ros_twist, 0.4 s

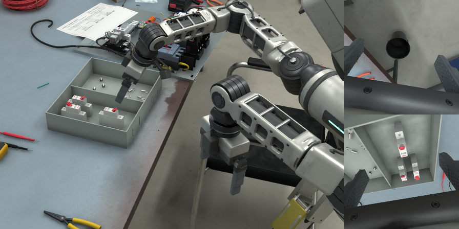R 384 -568 918, 27 -28 -92, 72 69 0, 110. L 400 -52 1035, 0 0 -100, 0 100 0, 110. Camera 899 577 1825, -40 -67 -63, -87 48 4

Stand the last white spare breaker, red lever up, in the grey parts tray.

finished: true
